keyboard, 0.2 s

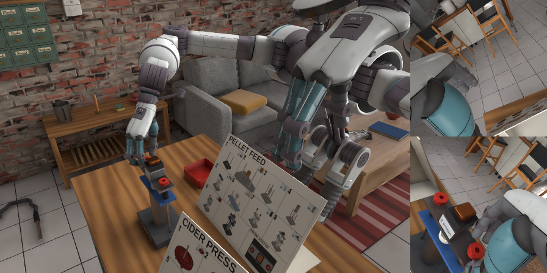R -203 535 793, 0 100 0, -44 0 -90, 41, tips 22 28 153, 34 88 154, 9 90 154. L 150 217 369, 0 100 0, 76 0 65, 119, tips 21 14 152, 30 -130 154, 6 -130 154. Base. Camera 793, -2 51 86, 100 3 0

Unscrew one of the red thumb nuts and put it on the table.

R> f1 e1 x1
